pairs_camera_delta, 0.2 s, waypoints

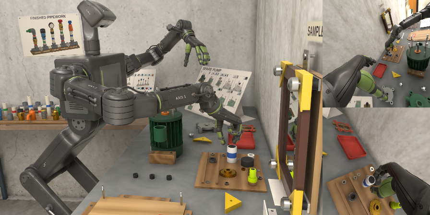R 243 119 1049, 8 96 27, 95 -16 27, 28, tips 15 28 125, 24 76 125, 7 67 126, -10 41 63, -21 39 57. L 152 -208 1361, -4 100 1, -57 -4 82, 96, tips 15 12 123, 21 -106 124, 4 -106 125, -13 -107 122, -28 -104 102. Base. Camera 487, -5 -97 -25

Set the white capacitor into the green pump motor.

R: position x=+2 y=-3 z=+0 grip=+22 thumb thumb_x=+0 thumb_y=-14 thumb_z=-1 index index_x=+0 index_y=+3 index_z=+0 middle middle_x=+0 middle_y=+13 middle_z=-1 ring ring_x=+0 ring_y=+0 ring_z=+2 little little_x=+1 little_y=-1 little_z=+2 | L: position x=+0 y=+0 z=+0 | base forward=+0 left=+0 turn_left=+0.0
